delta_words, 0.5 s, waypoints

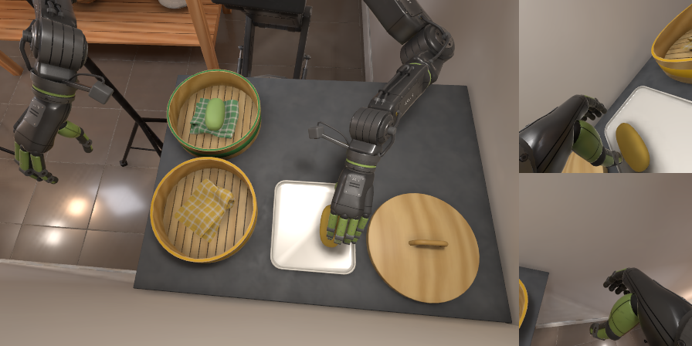R -402 502 204, -13 97 -21, -53 -25 -81, 70, tips 15 4 124, 21 89 125, 4 89 125, -12 90 121, -27 91 109. L 149 646 112, 3 95 -32, 35 28 89, 76, tips 15 -1 125, 21 -92 125, 4 -92 125, -13 -93 121, -27 -94 107. Base. Camera 742, -4 94 33, 100 4 0

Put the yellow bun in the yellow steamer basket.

R right 0 close 1t500500500i500500500m500500500l500501500 L left 1 down 2 near 4 tipaway 2 ccw 33 tipleft 10 open 1t500500500i500500500m500500500r500500500l500500500 B500500500
